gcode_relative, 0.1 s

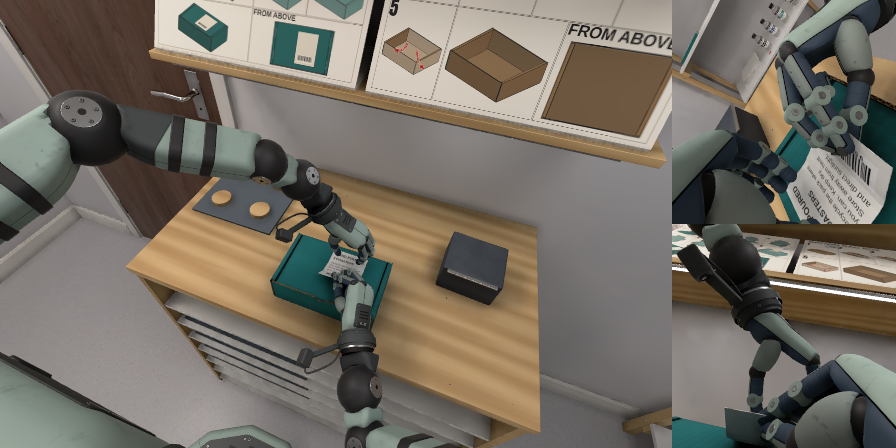R 466 -135 94, 64 66 -39, 65 -21 73, 0, tips 11 34 103, 19 40 105, 5 42 105, -9 36 47. L 525 -136 93, 11 1 -99, -2 100 0, 33, tips 12 -17 104, 17 -62 105, 4 -63 105, -10 -63 102. Base. Camera 139 -248 645, 62 23 -75, 37 -93 2

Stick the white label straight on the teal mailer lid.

T2 G91 G1 X0.0 Y0.1 Z-7.6 A0.0 B0.0 C0.0 S33.2
